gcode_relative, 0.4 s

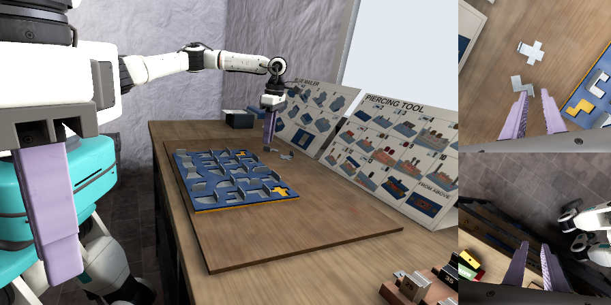R 330 -275 180, 0 0 -100, -82 57 0, 24. L 492 497 62, 0 0 -100, -32 -95 0, 24. Base. Camera 492 -420 350, -14 92 -36, 98 18 8

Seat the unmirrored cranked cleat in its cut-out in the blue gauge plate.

T2 G91 G1 X1.7 Y1.6 Z-4.4 A0.0 B-0.1 C0.2 S24.4
